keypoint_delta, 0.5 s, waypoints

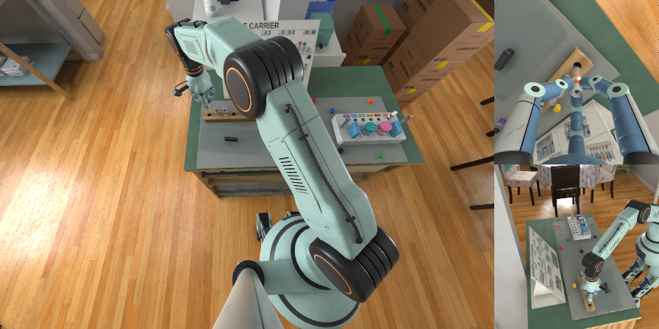R -176 554 498, 1 100 0, -24 0 97, 11, tips 0 -13 146, 11 6 146, -13 7 146. Base. Camera 1493, 0 93 36, 100 0 0

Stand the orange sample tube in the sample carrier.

R577410497498501512503501490t500505498i492496496m509494495 B500500500
